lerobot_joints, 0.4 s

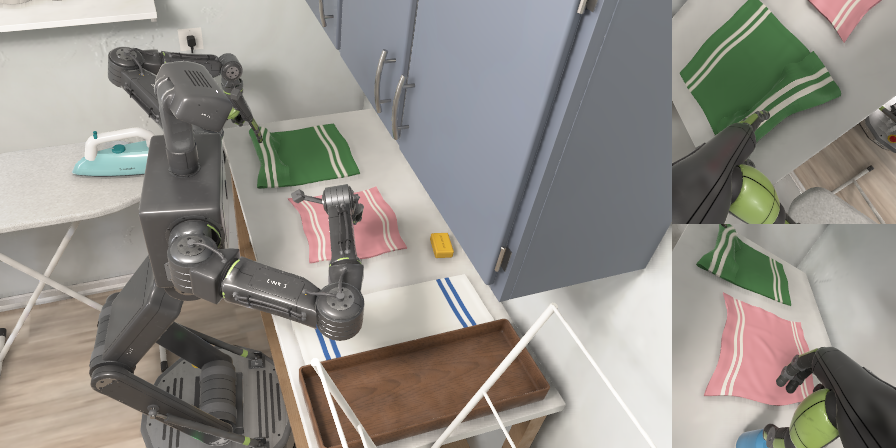R joints 88 31 -83 118 80 -61 20, 379 26 151, 0 -1 -100, 35 94 -1, 45, tips 15 17 124, 23 76 125, 6 77 125, -10 40 66, -21 39 60. L joints 68 136 -79 122 102 -75 -7, 96 524 129, -55 -8 -83, -83 -11 55, 96, tips 11 16 121, 27 -144 97, 4 -154 101, -10 -40 66, -21 -39 59. Torso joints 425. Base. Camera 188 -1082 1228, 12 72 -68, 99 -13 4
{"right_j1.pos": 88.1, "right_j2.pos": 31.2, "right_j3.pos": -83.1, "right_j4.pos": 118.3, "right_j5.pos": 79.6, "right_j6.pos": -61.2, "right_j7.pos": 20.0, "right_grip.pos": 47, "right_thumb_x.pos": 14.9, "right_thumb_y.pos": 16.8, "right_thumb_z.pos": 124.3, "right_index_x.pos": 23.4, "right_index_y.pos": 76.5, "right_index_z.pos": 125.1, "right_middle_x.pos": 6.0, "right_middle_y.pos": 76.7, "right_middle_z.pos": 125.3, "right_ring_x.pos": -9.5, "right_ring_y.pos": 40.3, "right_ring_z.pos": 65.6, "right_little_x.pos": -21.3, "right_little_y.pos": 38.9, "right_little_z.pos": 59.7, "left_j1.pos": 68.2, "left_j2.pos": 136.5, "left_j3.pos": -79.1, "left_j4.pos": 121.8, "left_j5.pos": 102.1, "left_j6.pos": -74.7, "left_j7.pos": -6.8, "left_grip.pos": 100, "left_thumb_x.pos": 10.5, "left_thumb_y.pos": 15.7, "left_thumb_z.pos": 121.3, "left_index_x.pos": 26.7, "left_index_y.pos": -143.6, "left_index_z.pos": 96.5, "left_middle_x.pos": 4.1, "left_middle_y.pos": -153.7, "left_middle_z.pos": 101.5, "left_ring_x.pos": -9.8, "left_ring_y.pos": -40.4, "left_ring_z.pos": 65.9, "left_little_x.pos": -21.0, "left_little_y.pos": -39.2, "left_little_z.pos": 59.4, "t1.pos": 424.8, "forward.pos": 0.0, "left.pos": 0.0, "turn_left.pos": 0.0}

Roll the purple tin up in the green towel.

{"right_j1.pos": 88.1, "right_j2.pos": 31.2, "right_j3.pos": -83.1, "right_j4.pos": 118.2, "right_j5.pos": 79.6, "right_j6.pos": -61.2, "right_j7.pos": 20.0, "right_grip.pos": 47, "right_thumb_x.pos": 14.6, "right_thumb_y.pos": 16.7, "right_thumb_z.pos": 124.6, "right_index_x.pos": 23.7, "right_index_y.pos": 76.4, "right_index_z.pos": 125.5, "right_middle_x.pos": 5.9, "right_middle_y.pos": 76.8, "right_middle_z.pos": 125.4, "right_ring_x.pos": -9.5, "right_ring_y.pos": 40.4, "right_ring_z.pos": 65.6, "right_little_x.pos": -21.1, "right_little_y.pos": 38.9, "right_little_z.pos": 59.8, "left_j1.pos": 68.1, "left_j2.pos": 136.1, "left_j3.pos": -79.0, "left_j4.pos": 121.8, "left_j5.pos": 102.0, "left_j6.pos": -74.6, "left_j7.pos": -6.4, "left_grip.pos": 100, "left_thumb_x.pos": 10.5, "left_thumb_y.pos": 15.7, "left_thumb_z.pos": 121.3, "left_index_x.pos": 26.7, "left_index_y.pos": -144.2, "left_index_z.pos": 96.2, "left_middle_x.pos": 4.1, "left_middle_y.pos": -153.6, "left_middle_z.pos": 101.6, "left_ring_x.pos": -9.9, "left_ring_y.pos": -40.4, "left_ring_z.pos": 66.0, "left_little_x.pos": -21.7, "left_little_y.pos": -38.9, "left_little_z.pos": 59.5, "t1.pos": 424.8, "forward.pos": 0.0, "left.pos": 0.0, "turn_left.pos": 0.0}
